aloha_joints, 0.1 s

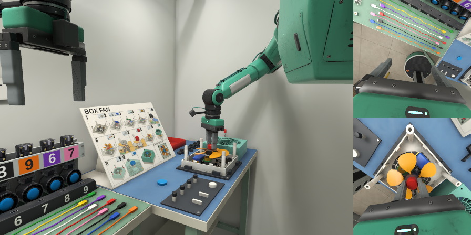R joints 23 80 -62 123 58 -64 7, 352 -408 94, 0 0 -100, 65 -76 0, 31. L joints 67 48 -64 113 79 -103 61, 529 228 322, 0 0 -100, 0 -100 0, 110. Torso joints 792. Base. Camera 228 511 336, 29 -95 -13, -96 -30 1
[1.170, 0.836, -1.125, 1.979, 1.378, -1.802, 1.061, 1.00, 0.398, 1.388, -1.087, 2.140, 1.011, -1.115, 0.121, 0.28, 0.792, 0.000, 0.000, 0.000]

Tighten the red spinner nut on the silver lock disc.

[1.170, 0.836, -1.124, 1.980, 1.378, -1.802, 1.062, 1.00, 0.362, 1.384, -1.044, 2.138, 1.019, -1.124, 0.628, 0.00, 0.793, 0.000, 0.000, 0.000]
